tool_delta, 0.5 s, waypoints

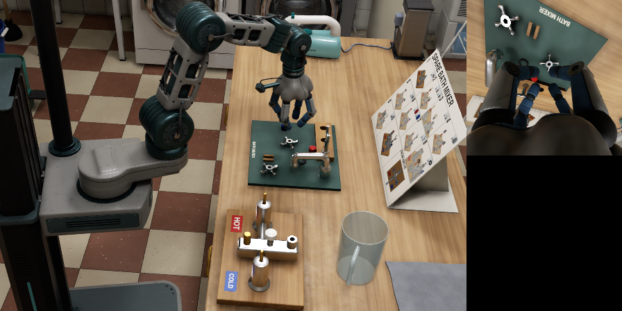R 204 1102 1522, 7 100 2, 45 -5 89, 32, tips 0 -25 158, 25 0 158, 0 26 158, -25 0 158. Base. Camera 1221, 2 63 77, 100 -3 0

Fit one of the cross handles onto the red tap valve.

R508510558506506497501t500500500i500500500m500500500r500500501 B500500500
